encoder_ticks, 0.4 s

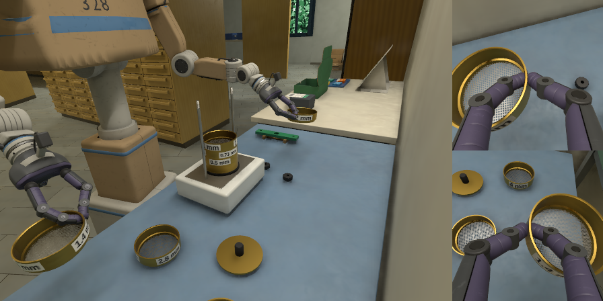R joints -52 24 -11 125 29 -23 103, 239 -382 177, 77 -20 -61, -19 -98 9, 0, tips 0 -6 145, 0 6 146. L joints 14 7 2 75 -30 -29 90, 559 226 179, 77 -33 -55, -44 -89 -9, 0, tips 0 6 145, 0 -6 146. Torso joints 667. Base. Camera 617 -617 461, -31 84 -44, 95 32 -6
1457,2318,1927,3472,2382,1781,3214,0,0,-6,145,0,6,146,2207,2132,2067,2897,1709,1715,3075,0,0,6,145,0,-6,146,667,0,0,2048

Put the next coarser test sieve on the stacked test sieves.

1508,2373,1911,3535,2314,1699,3196,0,0,18,130,0,-33,117,2207,2133,2066,2898,1710,1714,3075,1,0,-19,129,0,31,119,667,0,0,2048
